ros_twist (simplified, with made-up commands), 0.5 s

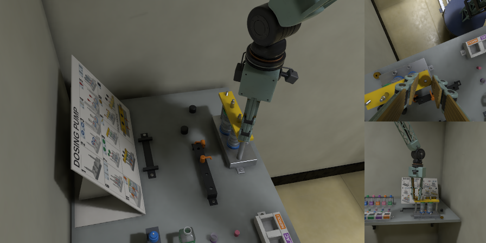R 311 -634 168, 0 0 -100, 50 86 0, 37. Base. Camera 658 -42 885, -18 -66 -73, -98 22 4

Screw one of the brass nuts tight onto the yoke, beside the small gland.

twist: {linear: {x: 0.000, y: 0.000, z: 0.000}, angular: {x: 0.00, y: 0.00, z: 1.51}}
gripper: {position: 0.037}
cmd_vel: {linear: {x: 0.000, y: 0.000}, angular: {z: 0.000}}
